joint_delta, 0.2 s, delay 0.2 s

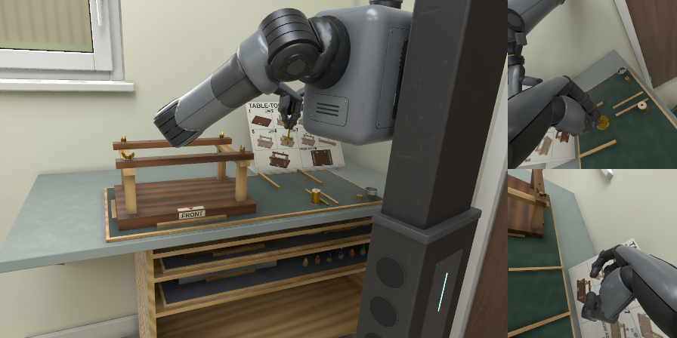R joints 15 82 -17 128 76 -56 12, 521 -261 240, -1 0 -100, 83 56 0, 14, tips 17 26 108, 26 68 109, 6 44 75, -13 40 66. L joints 44 32 -44 128 73 -82 -11, 387 -71 246, 1 0 -100, 13 99 0, 0, tips 18 -44 122, 24 -52 124, 6 -48 124, -13 -42 58. Torso joints 710. Base. Camera -419 670 432, 76 -58 -29, -60 -80 4

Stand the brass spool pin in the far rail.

R501500500500500499501500t499500500i500501500m500500500r500500499 L491581635421638445355500t500498499i500501500m500502499r500500500 B500500500
